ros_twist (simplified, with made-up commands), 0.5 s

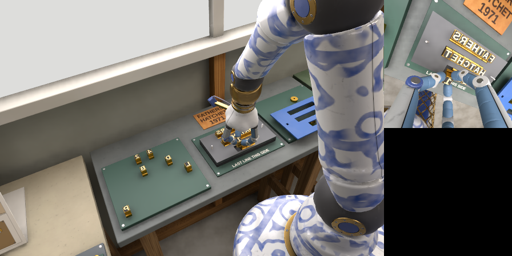R 367 -157 63, 10 -11 -99, -42 -91 6, 15, tips 0 -13 146, 14 8 146, -15 8 146. Base. Camera 89 346 665, 49 -53 -69, -78 -63 -6

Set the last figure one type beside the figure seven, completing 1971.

twist: {linear: {x: 0.002, y: -0.009, z: -0.035}, angular: {x: 0.00, y: 0.02, z: -0.02}}
gripper: {position: 0.000}
thumb: {thumb_x: 0.000, thumb_y: 0.000, thumb_z: 0.000}
index: {index_x: 0.000, index_y: 0.000, index_z: 0.000}
middle: {middle_x: 0.000, middle_y: 0.000, middle_z: 0.000}
cmd_vel: {linear: {x: 0.000, y: 0.000}, angular: {z: 0.000}}
